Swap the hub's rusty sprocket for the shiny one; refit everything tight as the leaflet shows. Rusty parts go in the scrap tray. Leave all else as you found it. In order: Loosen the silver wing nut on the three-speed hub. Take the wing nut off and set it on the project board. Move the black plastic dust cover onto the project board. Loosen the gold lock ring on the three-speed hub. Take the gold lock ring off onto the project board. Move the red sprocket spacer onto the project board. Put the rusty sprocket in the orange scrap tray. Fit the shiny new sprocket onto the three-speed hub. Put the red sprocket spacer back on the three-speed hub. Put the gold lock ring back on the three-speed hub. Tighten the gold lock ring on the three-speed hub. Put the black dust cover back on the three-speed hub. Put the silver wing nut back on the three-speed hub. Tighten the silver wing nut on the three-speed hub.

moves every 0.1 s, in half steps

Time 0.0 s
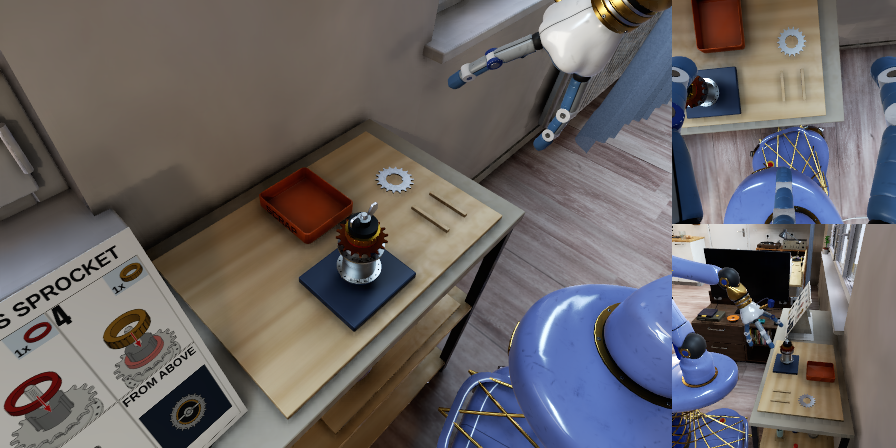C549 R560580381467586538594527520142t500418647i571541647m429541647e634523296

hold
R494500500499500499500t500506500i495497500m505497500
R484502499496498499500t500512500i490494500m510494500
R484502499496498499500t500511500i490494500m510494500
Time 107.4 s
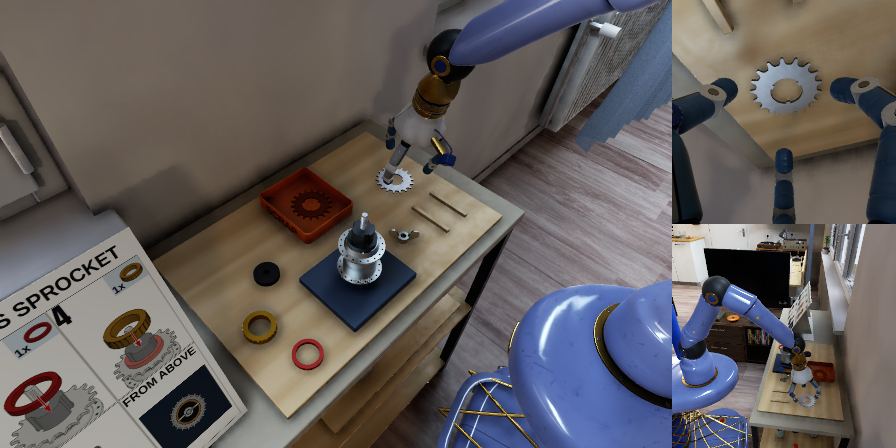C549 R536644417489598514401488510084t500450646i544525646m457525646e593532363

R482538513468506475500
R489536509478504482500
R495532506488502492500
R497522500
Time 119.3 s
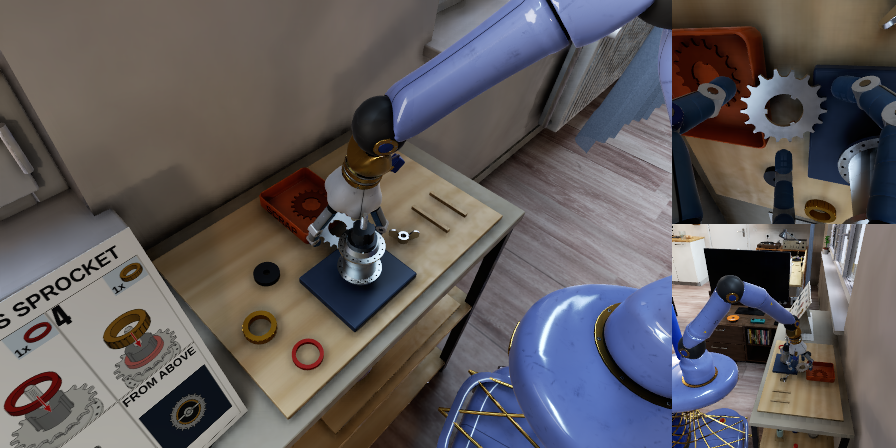C549 R506646379483597519518522404087t500449647i545525646m455526647e580535358

Rt500505500m504498500
Rt500505500i495498501m504498500
Rt500505500i495498501m504498500
Rt500505500m504498500
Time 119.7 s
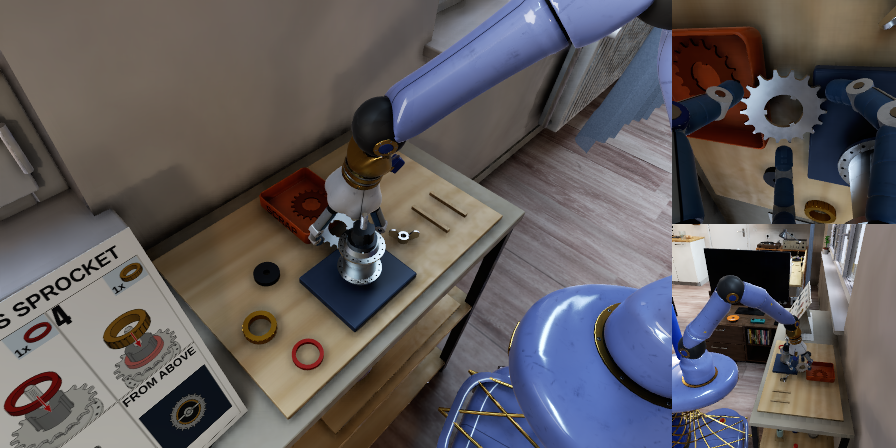C549 R506646379483597519518522404075t500455647i540522646m460523647e579535358

Rt500505500i495498500m504497500
Rt500506500i495498500m504497500
Rt500506500m505497500
Rt500500499i496498500m501500500
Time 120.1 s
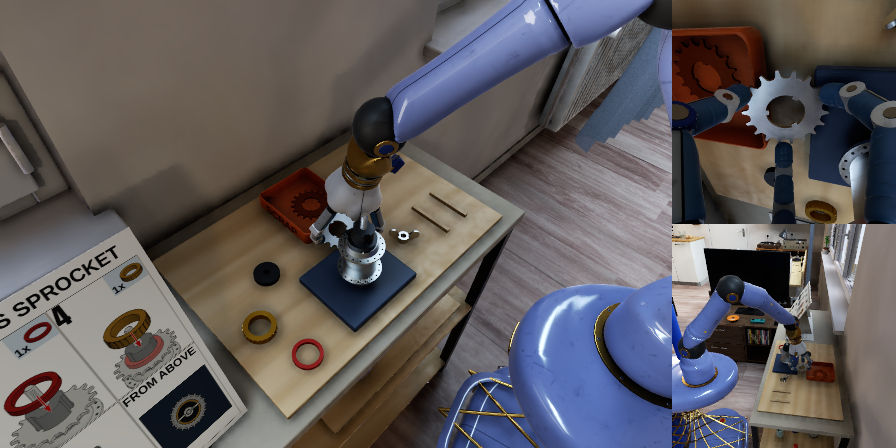C549 R506646379483597519518523404065t500461647i535520647m464520647e579535358

Ri496498500
Ri496498500
Ri496498500
Ri496497500
Ri496497500
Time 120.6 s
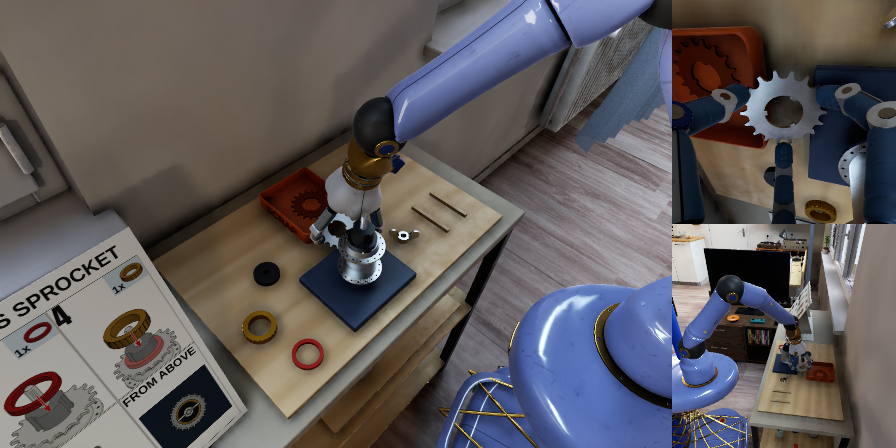C549 R506646379483597519518522404064t500460646i532519647m464521647e580535358

Ri496497500
Ri499500499m502499499
Rt500504500i495497499m506497499
Rt500508499i490495497m511494498
Rm510494498
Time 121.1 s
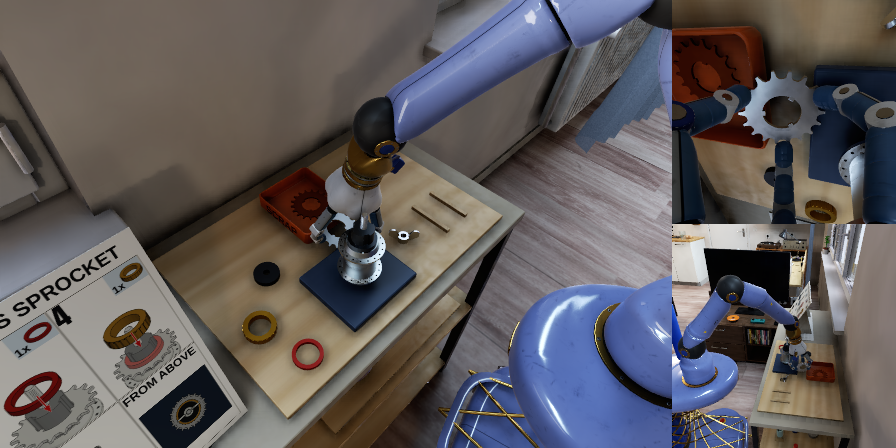C549 R506646379482597519518522404058t500463646i531517646m466519646e580535358

Ri490495497
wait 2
R499496501
R499490501
R500482500
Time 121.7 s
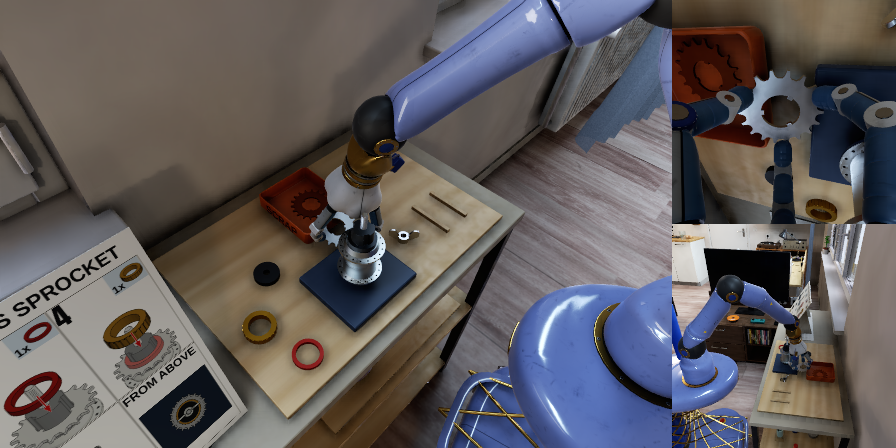C549 R506645379483597519518522404058t500463646i531517646m466518646e580534358

R501478501
R500470500
R499460499
R501442499500496500500
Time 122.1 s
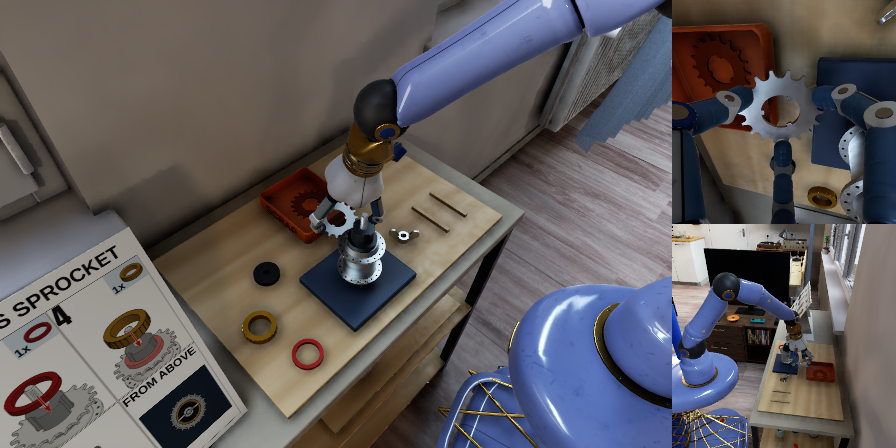C549 R505639379482596520518523404058t500463646i531517646m466518646e583532356

R503426497501492501500
R504410496502484507500
R505400489500476511500e563468474
R511398477500470508500
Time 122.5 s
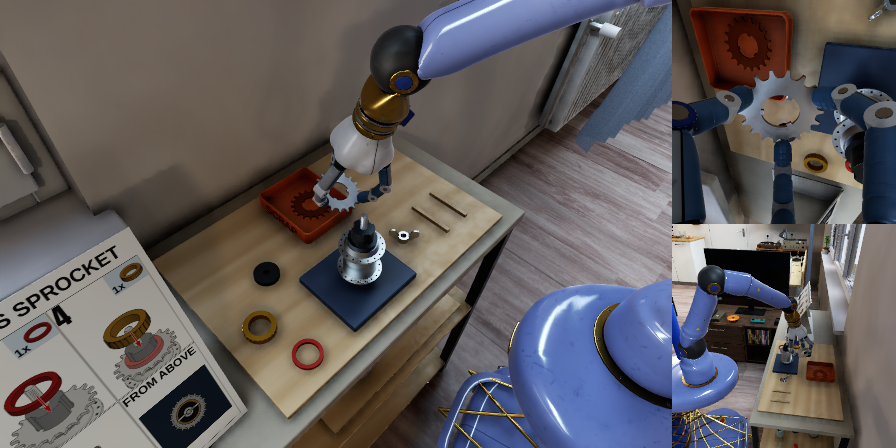C549 R506620377476595518528525407058t500463646i531517646m466518646e594526351

R515404464503468506500
R520418444501468499500
R525440430498468490500
R523482431492468473500
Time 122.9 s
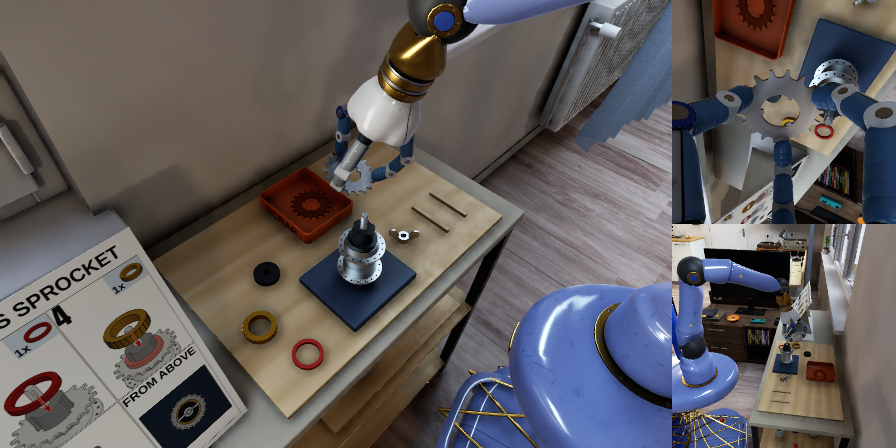C549 R510602366473595513549525416058t500463646i531517646m466518646e603520338

R519522441488470461500
R509540467486474462500
R502536486489478468500
R501522496494486480500
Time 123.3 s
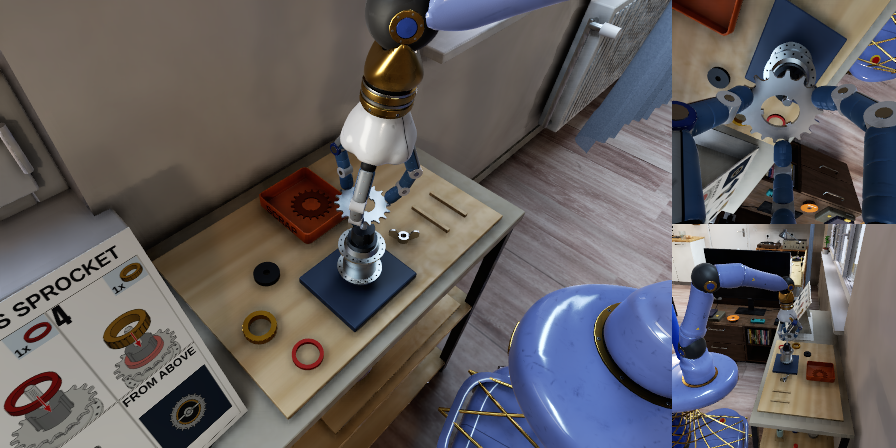C549 R513608357497600501568503427058t500463646i531517646m466518646e594526351

hold
hold
R500500500
R500504500
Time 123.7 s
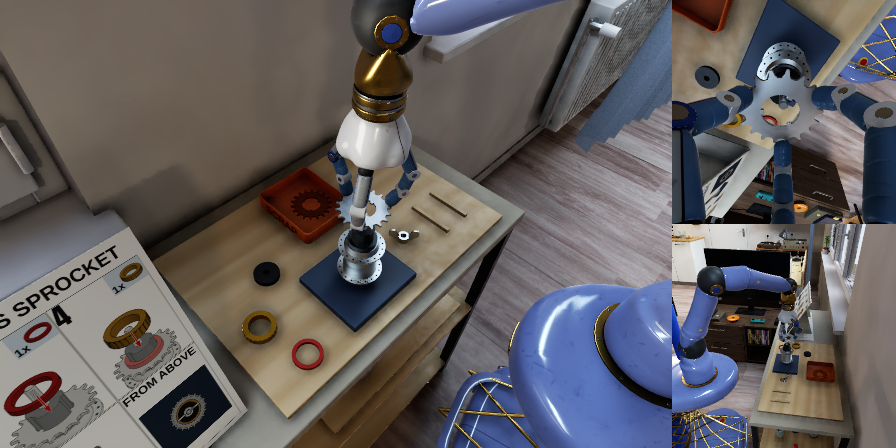C549 R514609357500600500570500428058t500463646i531517646m466518646e592527352

R501516499
R503532500499502501500
R503538500
R504534498
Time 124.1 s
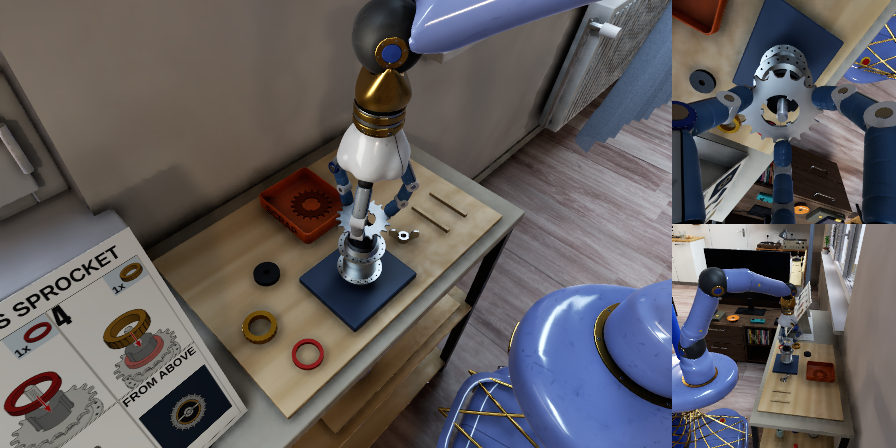C549 R514615357500600500569500428058t500463646i531517646m466518646e592528354

R503526497
R500516500
R500508500
R500502500
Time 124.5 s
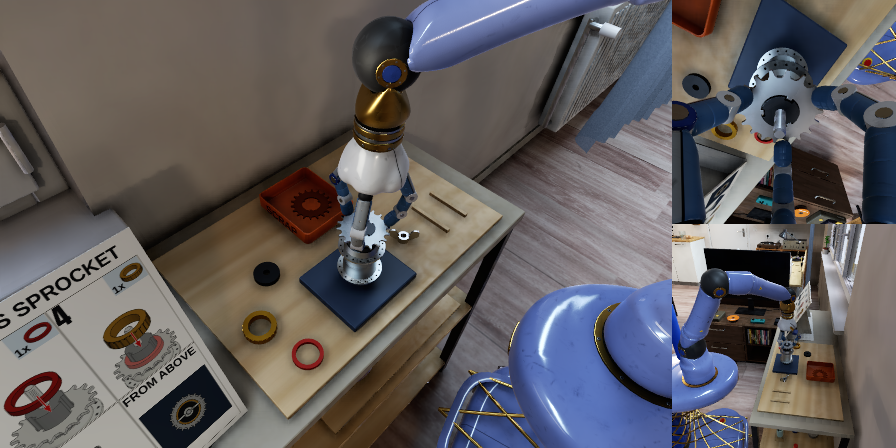C549 R514619357500600500569500428058t500463646i531517646m466518646e591528355

hold
hold
R500502500
R500506500
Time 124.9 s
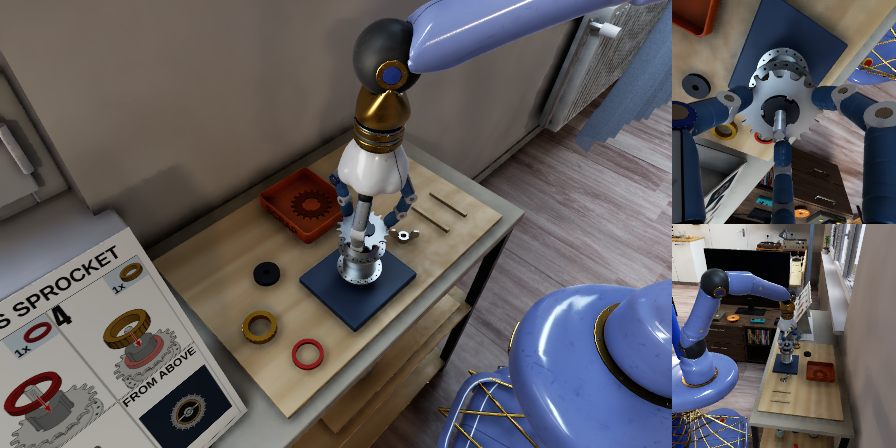C549 R514620357499600500569500428058t500463646i531517646m466518646e591528355

R500514500
R500520500
R500518500
R500512500
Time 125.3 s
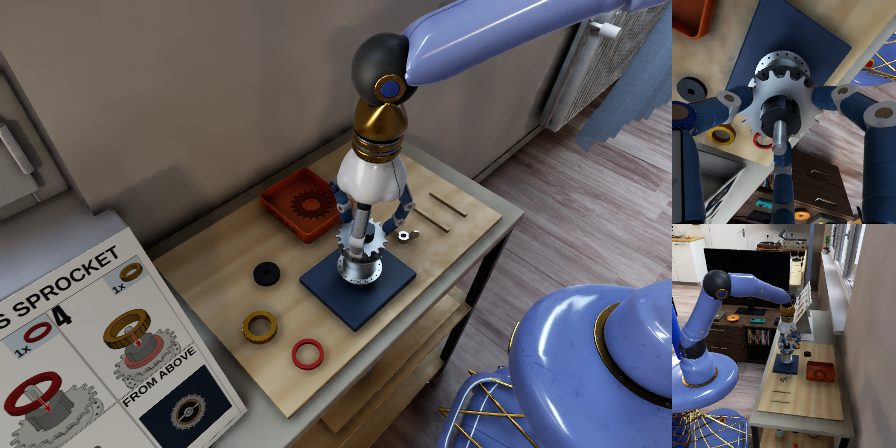C549 R514624357499600500569500428058t500463646i531517646m466518646e590529356

hold
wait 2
R500500500t500501499i495498499m505499499
R500498500t500495500i504503500m498503500
R500492500t500491500i510507500m494505500
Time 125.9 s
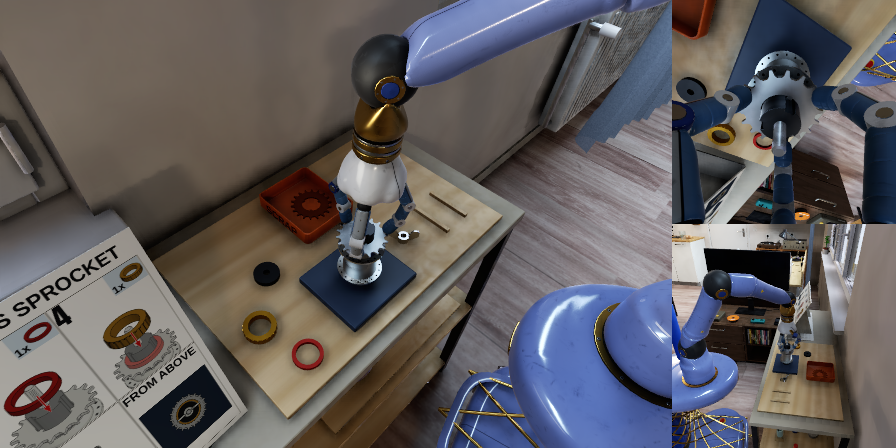C549 R514624357500600500569500428061t500460646i532518646m466519646e590529356

R500482500t500491501i511507501m493506501
R500470500i507505500m495504500
R501460501i503502500
R503456500m499500500
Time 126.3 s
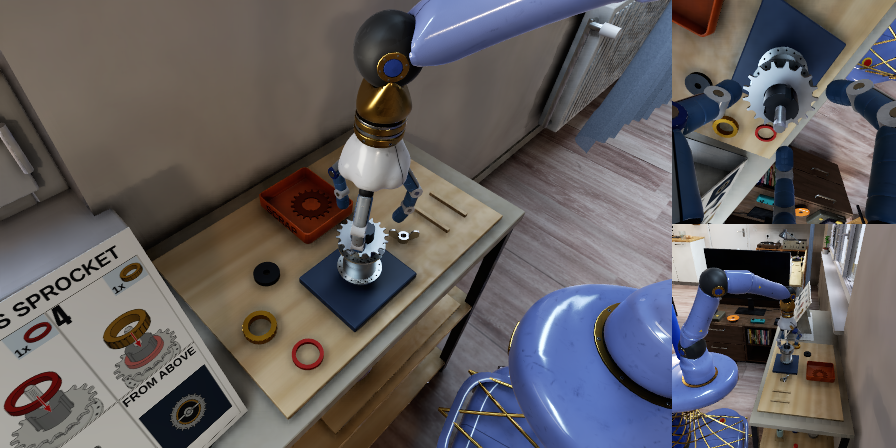C549 R514616357499600500569501428078t500453647i541524647m460524646e591528354

R500458500
R500464500
R500478500
hold
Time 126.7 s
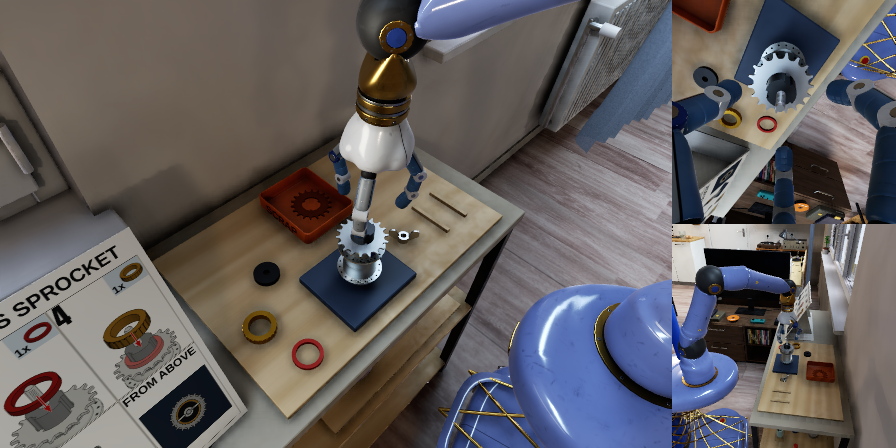C549 R514610357499600500569500428078t500453647i541524647m459524647e593526352

hold
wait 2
Rt500495501i505503501m496503501
Rt500487502i514508502m486508502
Rt500471501i521512502m478512502
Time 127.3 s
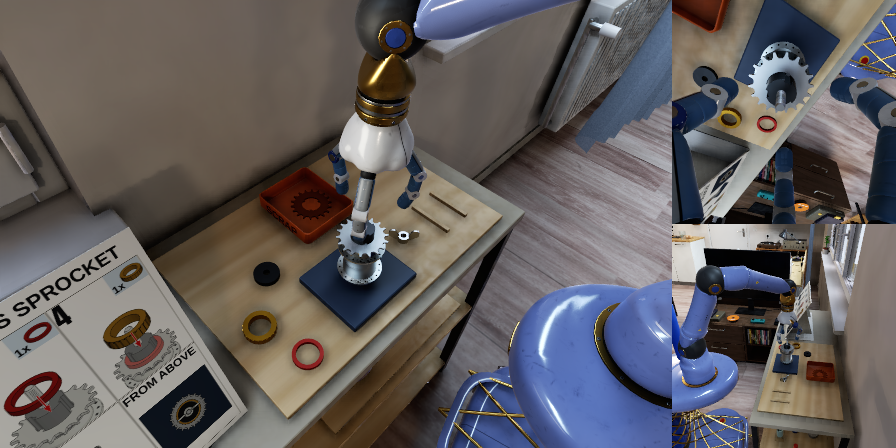C549 R514610357499600500569500428090t500447648i546527648m454527648e593526352

Rt500471499i524514499m478513500
Rt500483498m483510497
Rt500491498i509505498
hold
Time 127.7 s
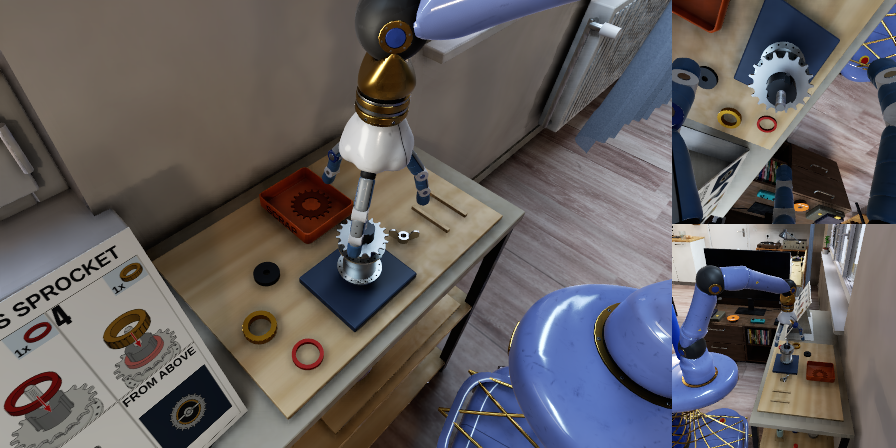C549 R514610357499600500569500428142t500419647i570540647m431540647e593526352

hold
R495500490502508507500t500505500i498499500m503498500
R491500475505516515500t500511500i493496500m508495500
R483506457505522527500t500512500i491494500m511494500
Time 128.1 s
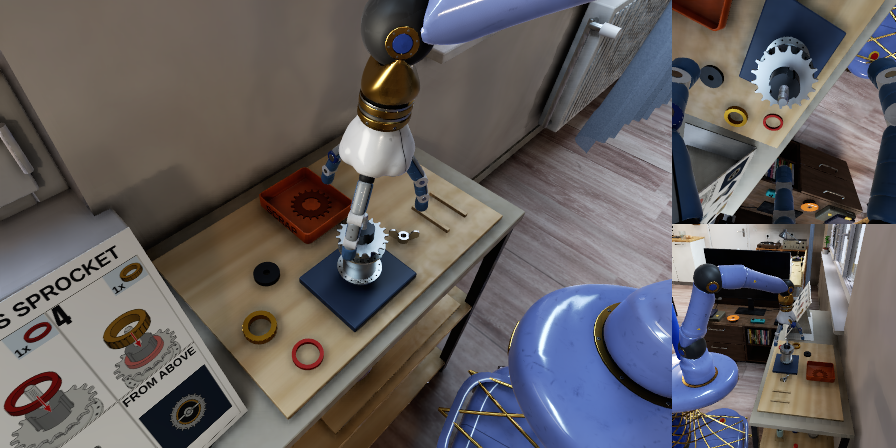C549 R513610355494600502565505424139t500423647i567539647m434538647e595525348

R477516445504526534500t500510500i491495500m510494500
R473528436500528535500t500507500i491495499m510494500
R470538430494528530500t500506499i491495499m510494500
R467546430488530519500t500505500i491495500m510494500
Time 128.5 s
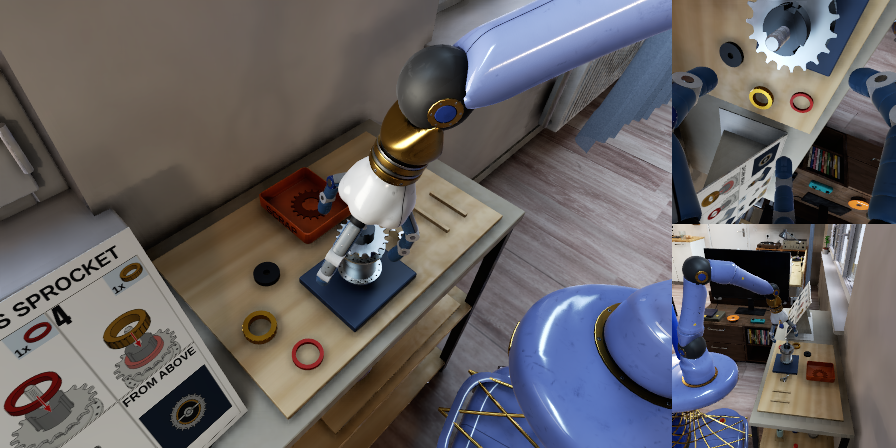C549 R507616341471596506545519413111t500434647i555532647m447531647e598521338

R467552433486530509500t500506500i490494500m510494500
R470560439485530505500t500507500i490494500m510494500
R474566446483528503500t500508500i490494500m510494499
R480572457486526503500t500509500i490494497m511494494
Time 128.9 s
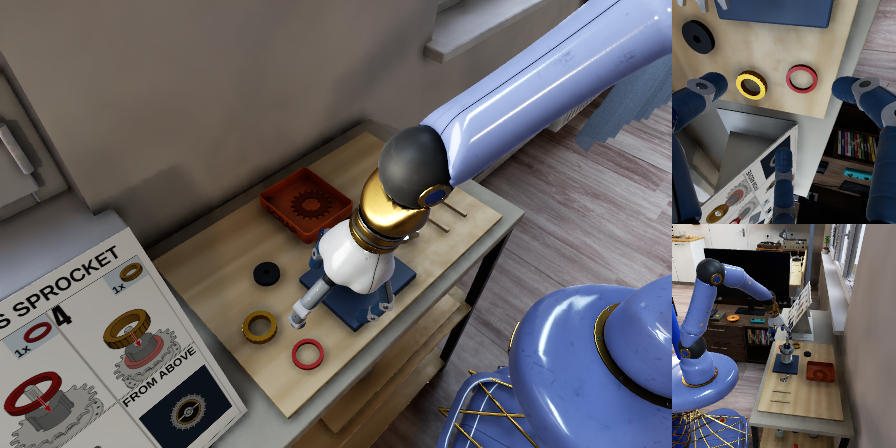C549 R500629328468595502523510403087t500443647i543525647m459523646e586524339

R485572469489524503500t500509500i490494493m510494490
R492558482490522502500t500509499i490495490m505498494
R498542493493518502500t500509497i495497494m503499495
R500522497496510502500t500511493i498499497m501500498
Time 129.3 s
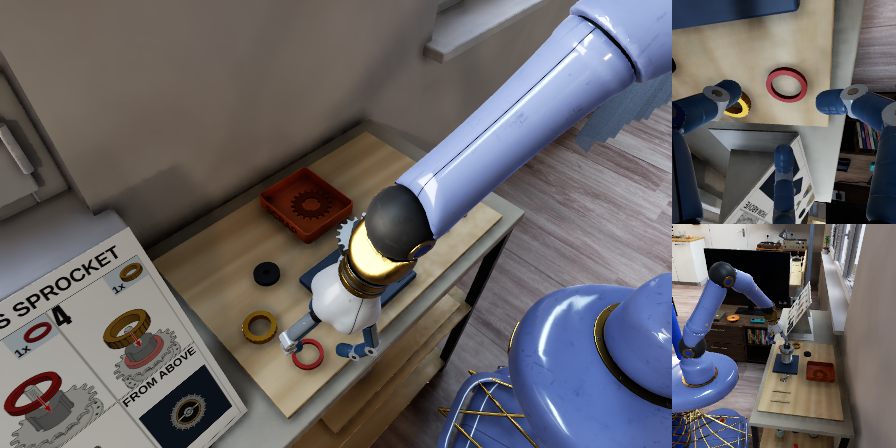C549 R498642324467594501507504400063t500454646i531518638m469518638e577528338

Rt500509494i499499499m502499499
Rt500505502i493496497m507496498
Rt500499501i500500499m499500500
R499502501501500496500t500502495m498501500
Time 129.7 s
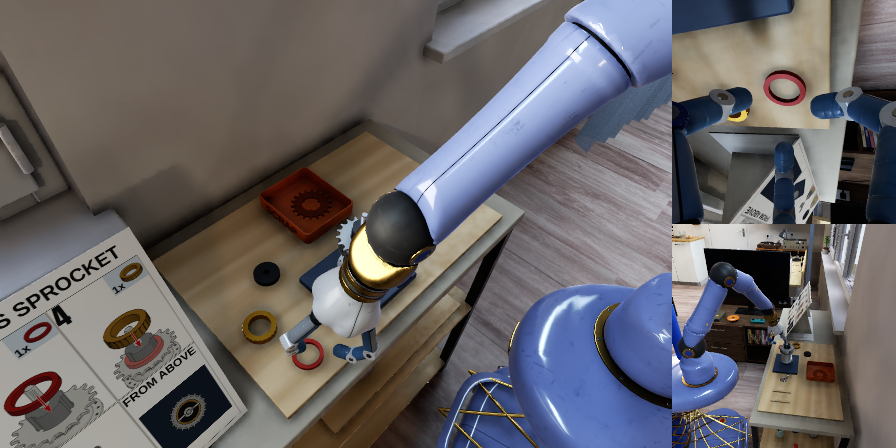C549 R497643323466594501506503400051t500462643i527516636m473516636e576528338

R490514502501500482500t500505495i498499499m502498499
R480526501500500467500t500501497i502501501m499501500
R477536501499500460500t500500499
R482538499499500460500t500499499
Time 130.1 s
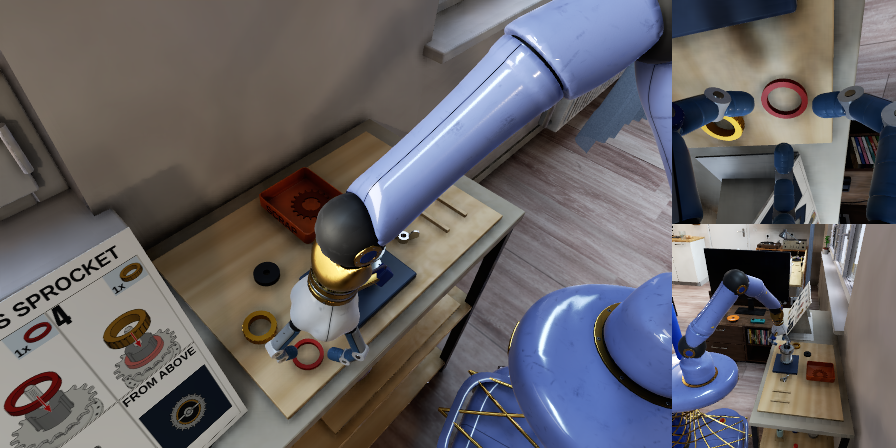C549 R495648324487599501506502400053t500465638i530517636m471517636e565537343

R489536500499500472500t500500499
R494530500
R497522500500500497500
R500514500t500502498i498499497m502498497
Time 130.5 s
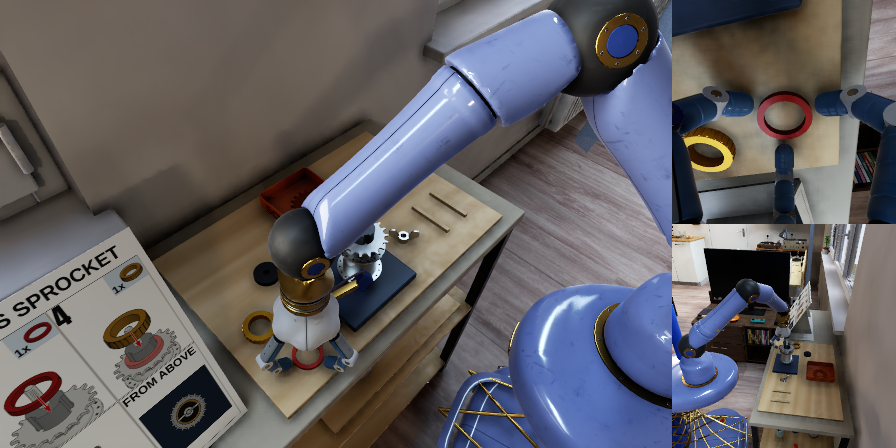C549 R493654324500600500506500400054t500465637i531518637m470518636e557545345

R500506500t500505496i496498496m504497497
Ri496498496
Ri496498498m504498499
Ri496498499
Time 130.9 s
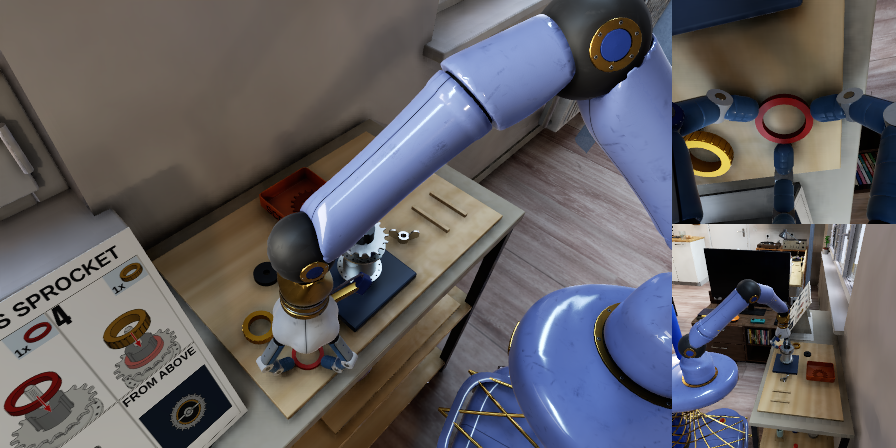C549 R493655324500600500506500400045t500470633i526515633m474515633e556546345

Rt500501499i496497500m505497499
Rt500502499i496497500m505497499
Rt500502500i501500500m501500499
Rt500498501i499500499m501499499
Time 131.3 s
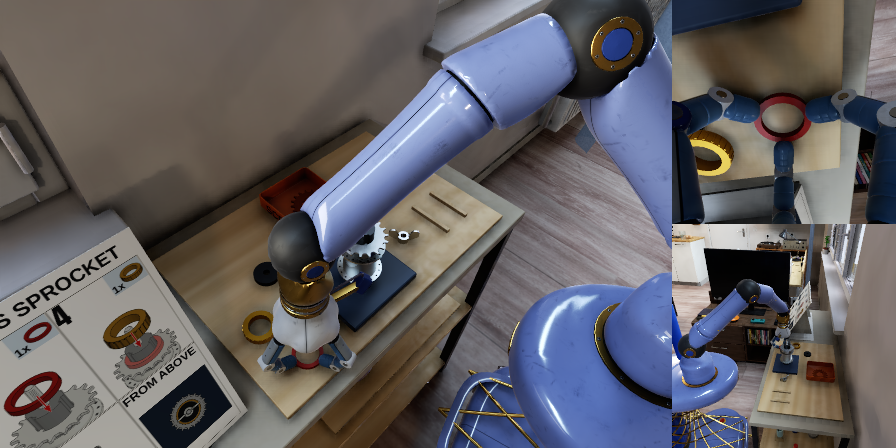C549 R493655324500600500506500400040t500471632i524514632m477513632e556546345

Rt500499500i495498498m504498498
R500502500t500501500m505497498
Rt500502499i495497498
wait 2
R500496500
R500490500
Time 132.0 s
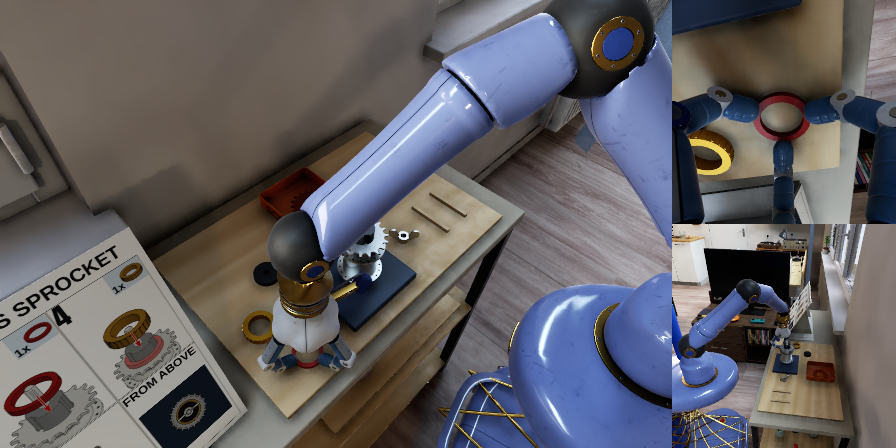C549 R493655324500600500506500400039t500470632i523513632m477512632e556545345

R500482500i495498498m505498498
R501478501t500503499i494498497m506497497
R501470501500504508500i493497497m507497497
R503460500501506517500t500504498m508496496
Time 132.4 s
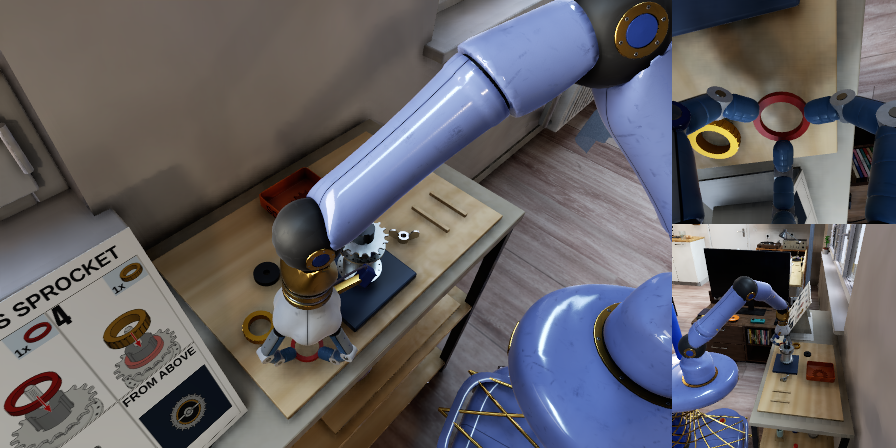C549 R493649324496600501504501400039t500470633i523513632m477512632e560542345

R506442503501508525500
R509430508499510530500
R515416517498512531500
R516410524499512527500
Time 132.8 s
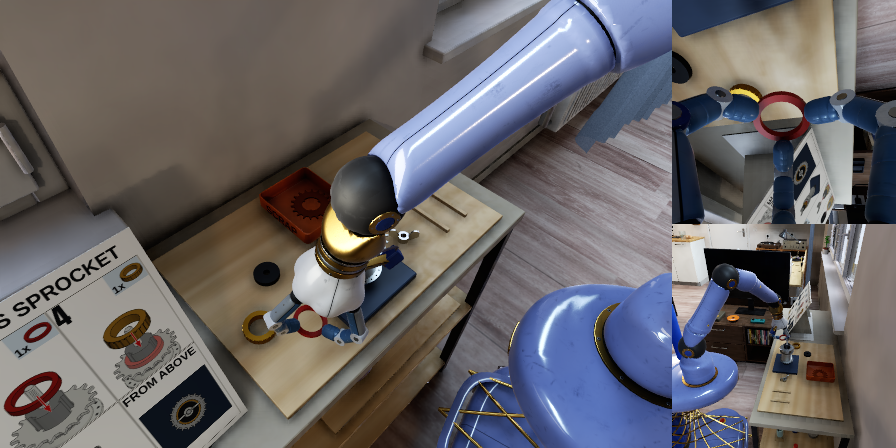C549 R495633326474596502496501400039t500470633i523513632m478512632e576529341

R521410533501512517500
R525416540500514508500
R531426551499514499500
R534434560500512492500
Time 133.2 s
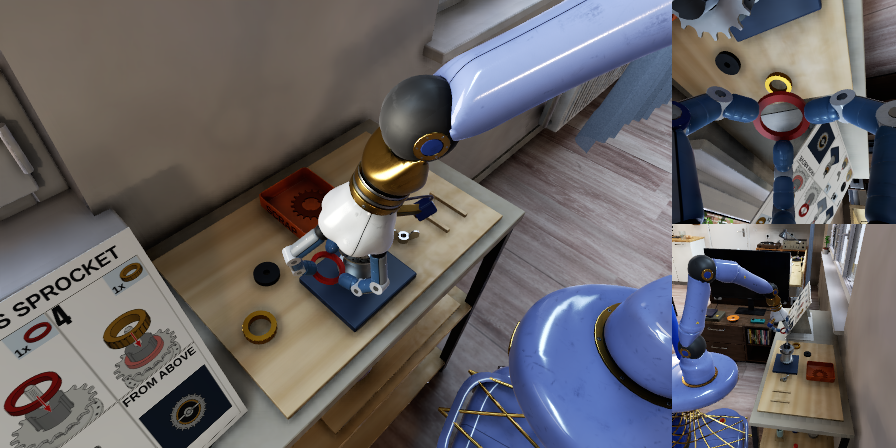C549 R501615336469595505486500401039t500470633i523513632m478512632e593521334

R537448571498512482500
R540460577496514472500
R540482577493512466500
R536502570492510468500
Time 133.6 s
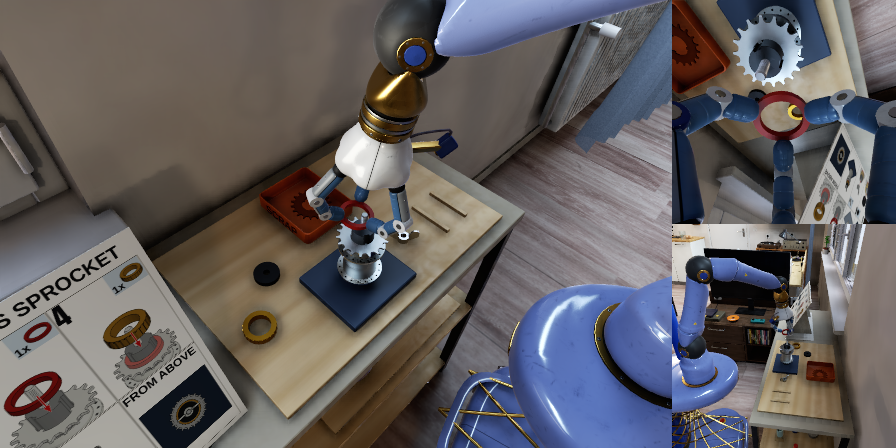C549 R511608352488599503477501403039t500470633i523513632m478512632e595521337

R524518550492510473500
R514526526494508480500e473520543
R506518511
R502506504501500496500
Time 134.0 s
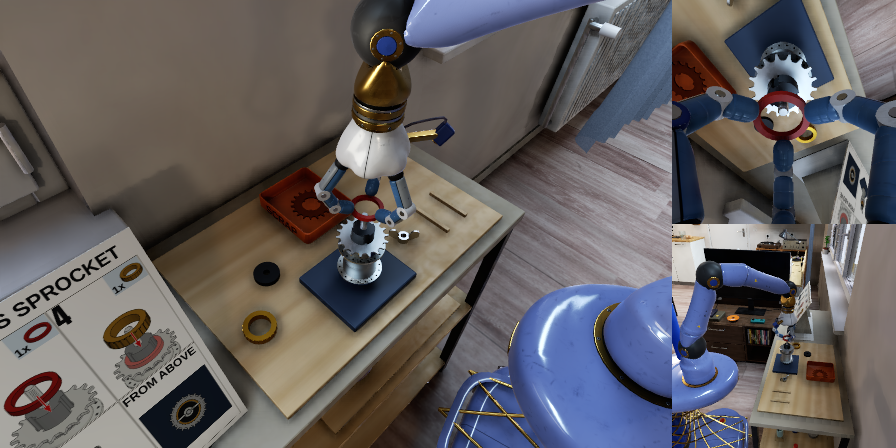C549 R514612357500600500473500404039t500470633i523513632m478512632e590524345

R500500500
R500500500
R500502500
R499516499
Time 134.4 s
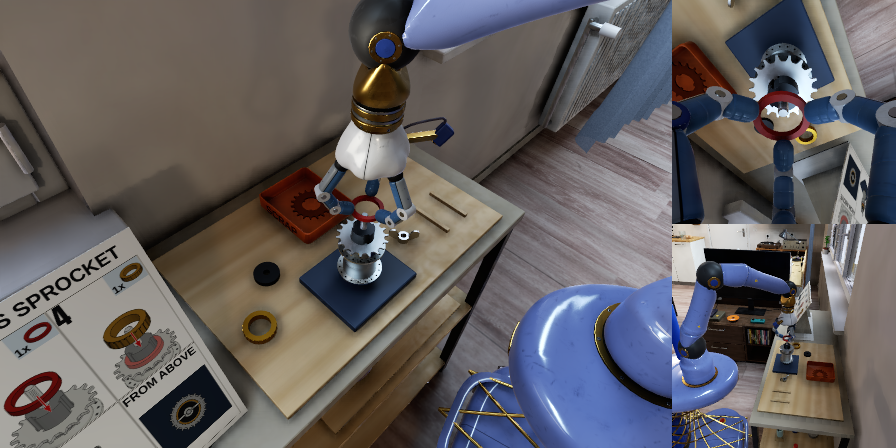C549 R514613357500600501473501404039t500470633i523513632m478512632e590525345

R499532499
R499538499499500501500
R499536499
R499526501
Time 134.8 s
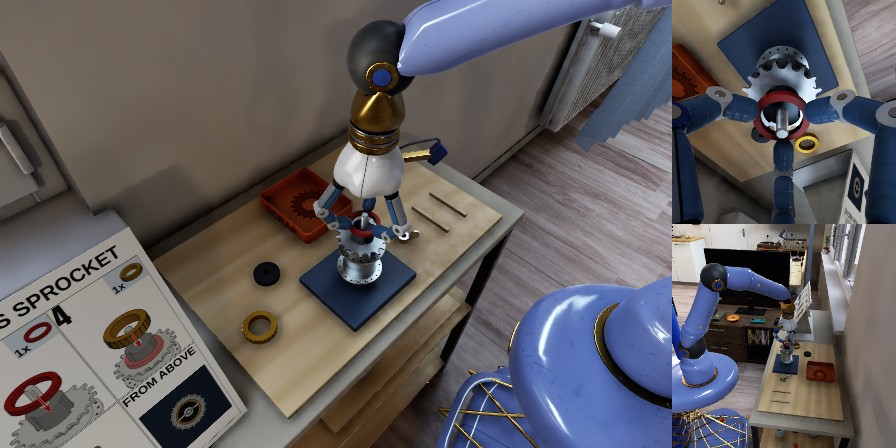C549 R513621357500600500473500404039t500470633i523513632m478512632e588526347

R500518500
hold
R500502500
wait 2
R500502500
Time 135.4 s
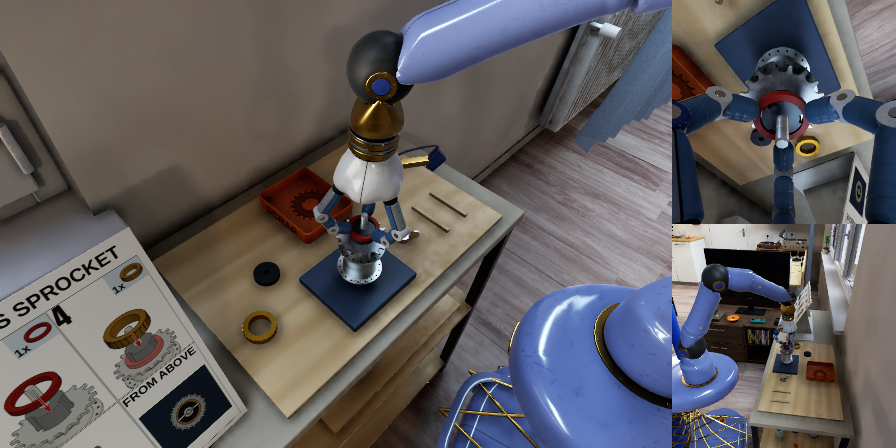C549 R513622357500600500473500404039t500470633i523513632m478512632e587527348

R500504500
R500512500
R500518500
R500516500
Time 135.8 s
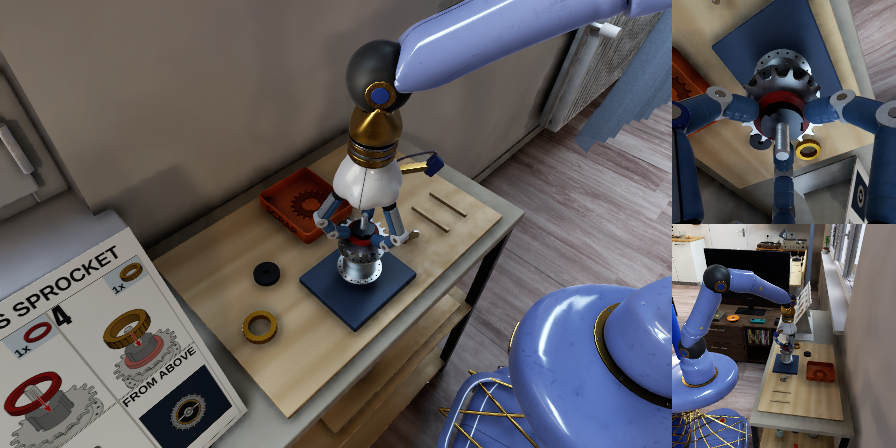C549 R513625357500600500473500404039t500470633i523513632m478512632e586527348

R500510500
R500506500
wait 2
R501500501t500503499i494497497m505497497
R501498501t500501500i498499499m502499499
R500496500t500500501i501500500m499500500
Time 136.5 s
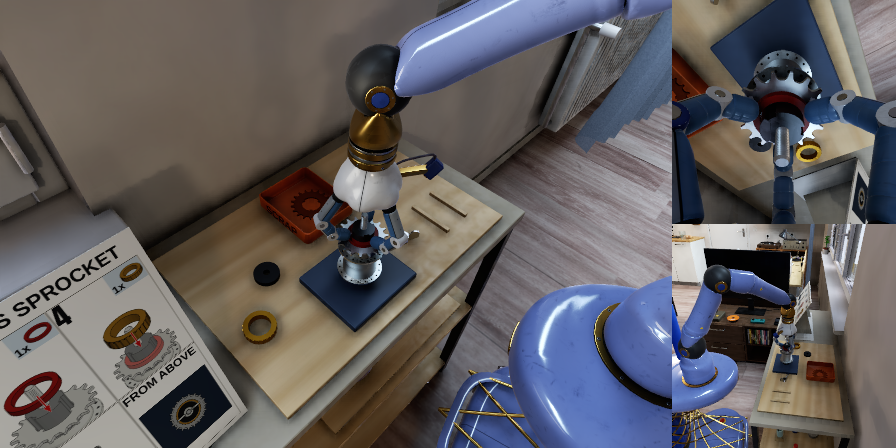C549 R513626357500600500473500404039t500470632i523513632m478512632e586527349

R500490500t500499501i501501500m499501500
R500480500t500498502i502501500m498501500
R500472500t500494506i507504504m492505504
R500462500t500497503
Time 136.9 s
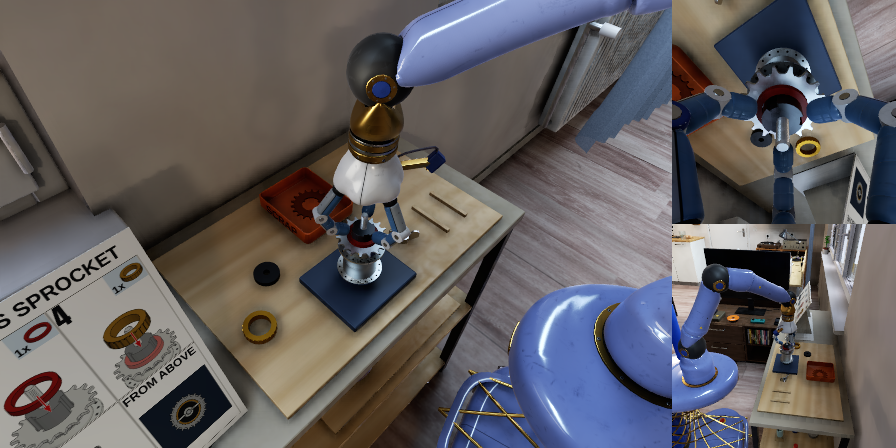C549 R513622357500600500473500404045t500467636i526515633m475514633e587527347

R500454500t500498501
R500456500
R500464500
R500480500
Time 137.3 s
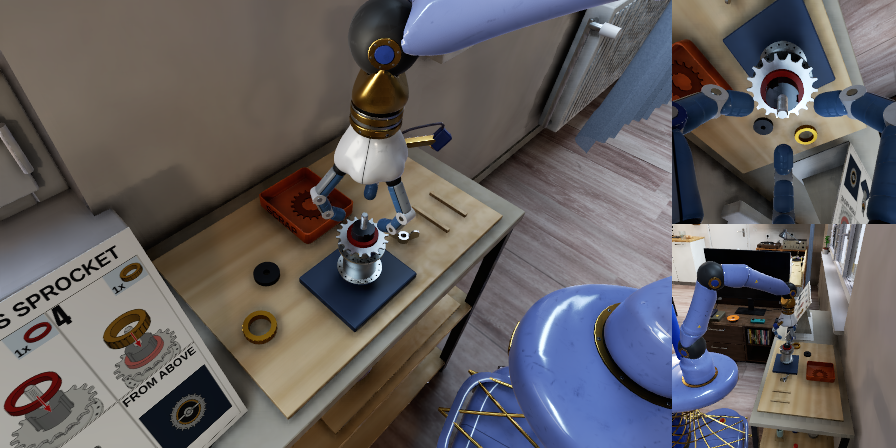C549 R513613357499600500473500404054t500465637i530517636m470517636e590525345

R500492500
hold
R500500500
Ri501501501
Rt500494504i506503505m495504505
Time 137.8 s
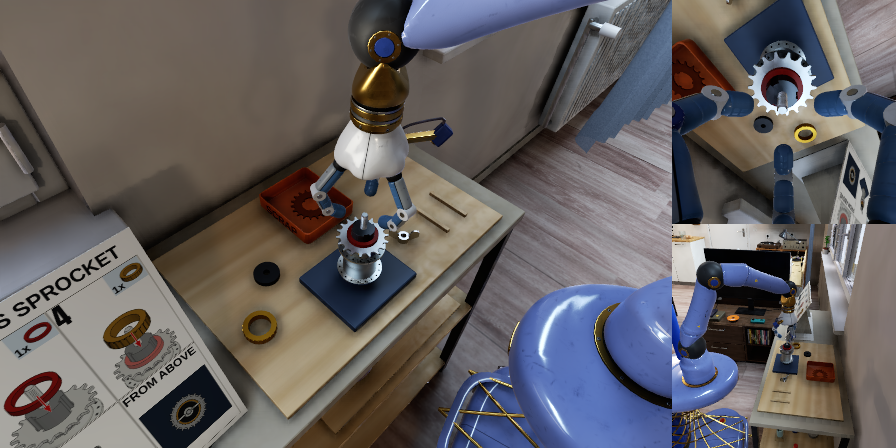C549 R513612357500600500473500404055t500465637i531518637m469517637e590525345

Rt500480510i518511511m482511511
Rt500467511i530517511m470518511
Rt500464505i528517505m471516505
Ri522513499m478513499
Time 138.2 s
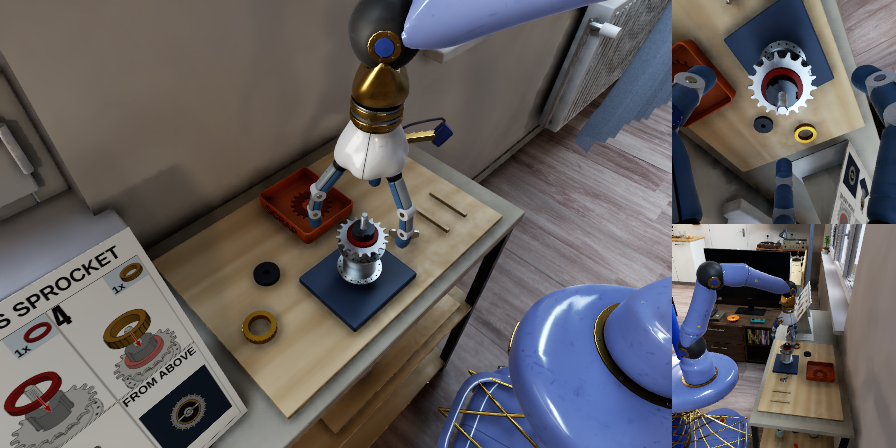C549 R513612357500600500473500404129t500427648i562536648m438536648e590525345

Rt500488498m488507498
Rt500494499
hold
hold
